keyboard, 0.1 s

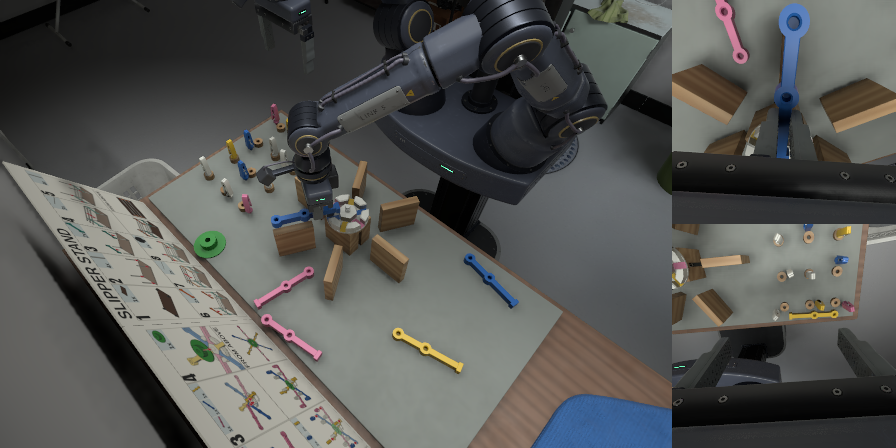R -106 478 744, 0 100 0, -71 0 70, 110. L -52 672 490, 0 100 -1, -26 1 97, 10. Base. Camera 817, -2 83 56, 100 2 0

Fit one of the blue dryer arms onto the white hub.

L> w1 x10
